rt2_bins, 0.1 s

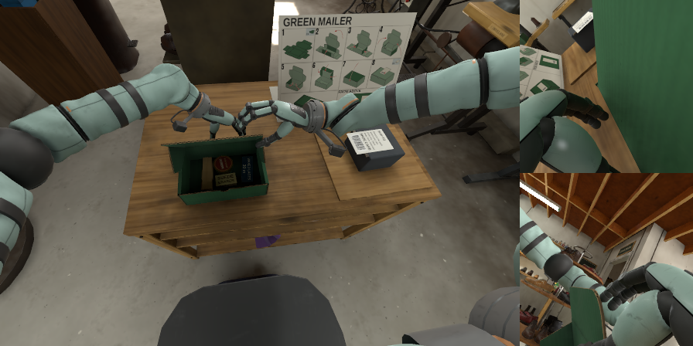R 466 -42 220, -16 83 -53, 22 55 80, 49, tips 12 9 105, 18 70 105, 4 70 105. L 584 18 65, -10 -3 -99, -8 100 -2, 78, tips 12 6 105, 18 -84 105, 3 -85 105. Base. Head -8 46. Camera 205 -12 535, 48 -10 -87, -13 -99 4

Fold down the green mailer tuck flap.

0 128 127 127 130 115 128 109 128 131 128 128 127 128 128 127 128 126 128 127 128 128 128 11 128 128 128 128 128 128 128 128 128 128 128 128 128 128
